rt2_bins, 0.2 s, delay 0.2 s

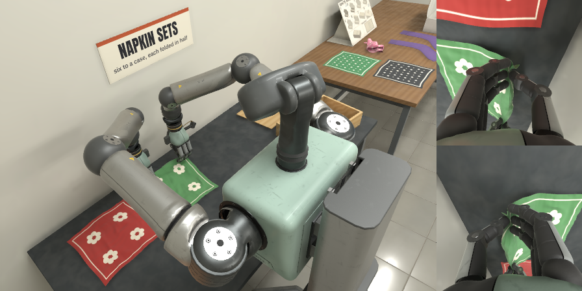R 632 -110 76, 0 0 -100, -100 1 0, 0, tips 0 -8 144, 23 7 146, 0 9 146, -23 7 146. L 638 81 76, 0 0 -100, 100 1 0, 0, tips 0 8 144, 23 -7 146, 0 -9 146, -23 -6 146. Base. Camera -196 452 934, 56 -53 -64, -73 -67 -9

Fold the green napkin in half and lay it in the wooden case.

0 125 128 140 128 128 128 255 128 128 128 128 128 128 128 128 128 128 128 128 124 128 140 128 128 128 255 128 128 128 128 128 128 128 128 128 128 128 128 128 128 128
